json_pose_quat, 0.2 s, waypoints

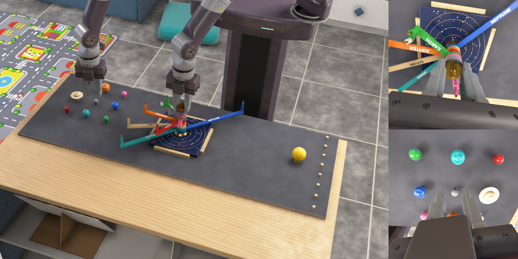R 422 -453 82, 0 1 -100, 25 -97 -1, 31. L 447 -122 138, 0 0 -100, 5 100 0, 27. Base. Camera 1635 268 1156, -72 -21 -67, -32 95 5
{"right": {"position": [0.422, -0.453, 0.082], "rotation": [0.004, -0.992, -0.125, 0.001], "gripper": 0.031}, "left": {"position": [0.447, -0.122, 0.138], "rotation": [0.002, 0.026, 1.000, -0.001], "gripper": 0.027}, "base": [0.000, 0.000, 0.000]}

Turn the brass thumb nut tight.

{"right": {"rotation": [0.000, -0.992, -0.125, 0.005]}, "left": {"rotation": [0.001, 0.242, 0.970, -0.001], "gripper": 0.000}}
